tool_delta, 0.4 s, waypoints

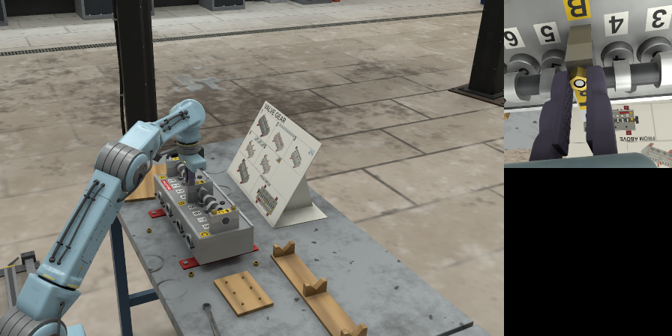R -172 740 1455, 0 100 -1, -50 1 87, 12. Base. Camera 922, 1 43 90, 100 -1 0

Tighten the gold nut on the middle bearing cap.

R496497500500500598488 B500500500
